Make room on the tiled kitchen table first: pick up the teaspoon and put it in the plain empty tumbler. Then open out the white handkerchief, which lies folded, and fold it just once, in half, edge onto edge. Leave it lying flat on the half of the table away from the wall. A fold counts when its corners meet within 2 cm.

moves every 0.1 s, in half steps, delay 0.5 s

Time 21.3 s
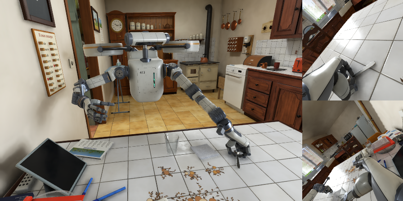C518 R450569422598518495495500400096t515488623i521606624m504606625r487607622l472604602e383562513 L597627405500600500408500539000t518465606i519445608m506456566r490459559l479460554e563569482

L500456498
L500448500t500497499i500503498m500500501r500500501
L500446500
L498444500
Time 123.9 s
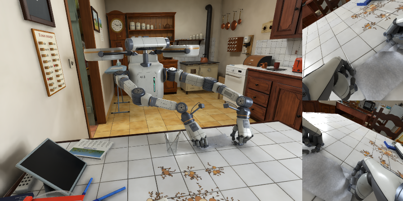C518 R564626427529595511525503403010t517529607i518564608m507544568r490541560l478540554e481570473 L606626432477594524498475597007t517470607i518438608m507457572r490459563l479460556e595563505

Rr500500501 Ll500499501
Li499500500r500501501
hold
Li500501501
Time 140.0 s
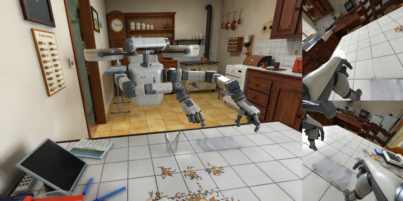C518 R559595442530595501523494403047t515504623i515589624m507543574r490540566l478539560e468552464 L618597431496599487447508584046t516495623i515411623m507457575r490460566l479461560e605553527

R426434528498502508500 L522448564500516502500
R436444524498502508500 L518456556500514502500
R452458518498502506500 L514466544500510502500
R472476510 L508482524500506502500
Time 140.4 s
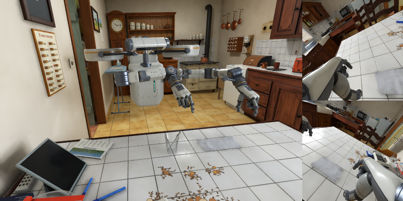C518 R545578449525597497521492403047t515504623i515589624m507543574r490540566l478539560e458536463 L623582445492599487458508590047t516496623i515411624m507457575r490460566l479461560e606550540

hold
hold
L500502500
hold
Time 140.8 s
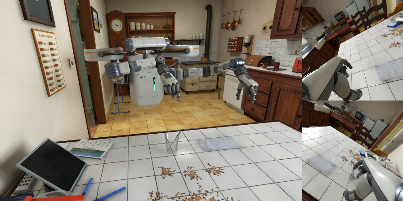C518 R530565454520598495520491402047t515504623i515589624m507543574r490540566l478539560e448529464 L627572458490599487468509594047t516496623i515411624m507457575r490460566l479461560e605549548

hold
L500500500
hold
hold
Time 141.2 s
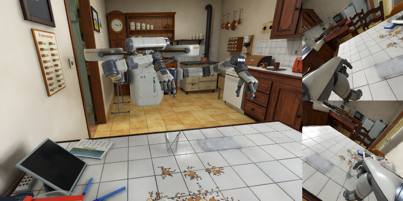C518 R527563455519598495519491402047t515504623i515589624m507543574r490540566l478539560e447528464 L627570460489599487469509595047t516496623i515411624m507457575r490460566l479461560e605549548

hold
hold
hold
hold
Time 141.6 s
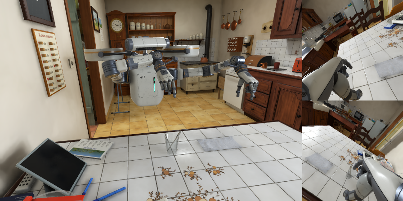C518 R527563455519598495519491402047t515504623i515589624m507543574r490540566l478539560e447528464 L627570460489599488469509595047t516496623i515411624m507457575r490460566l479461560e605549548

hold
hold
hold
hold
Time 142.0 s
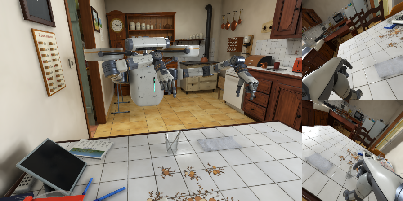C518 R527563455519598495519491402047t515504623i515589624m507543574r490540566l478539560e447528464 L627570460489599488469509595047t516496623i515411624m507457575r490460566l479461560e605549548

done
